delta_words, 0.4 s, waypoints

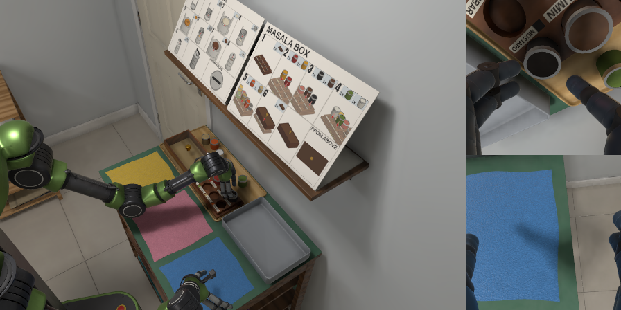R -65 1209 536, 48 82 31, 55 0 -84, 126, tips 0 -75 146, 12 74 147, -12 74 147. L -8 1252 993, 23 97 -6, 24 0 97, 45, tips 0 32 145, 12 -30 146, -12 -31 146. Base. Camera 1343, 0 72 69, 100 0 0

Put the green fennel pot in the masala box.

R right 0 L right 39 down 2 away 85 tipnear 1 ccw 15 tipright 2 open 2t500500500i500499500m500500500
